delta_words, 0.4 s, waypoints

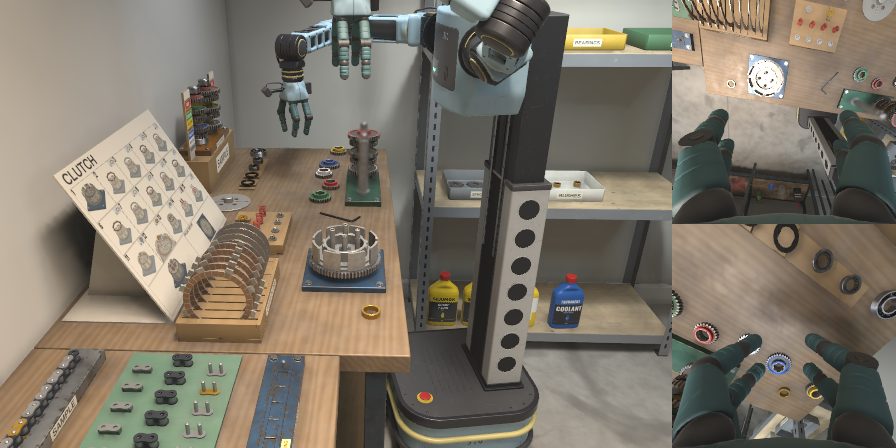R -116 434 1581, 1 100 1, -50 0 87, 44, tips 19 -30 131, 19 30 131, -19 30 131, -19 -30 131. L 25 175 1059, 0 100 0, -11 0 99, 112, tips 19 66 131, 19 -66 131, -19 -66 131, -19 66 131. Base. Camera 561, 0 42 91, 100 0 0

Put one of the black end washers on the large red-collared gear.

R left 102 down 69 near 61 cw 10 tipleft 1 open 1t500499500i500501500m500501500r500499500 L near 1 tipaway 0 B500500500
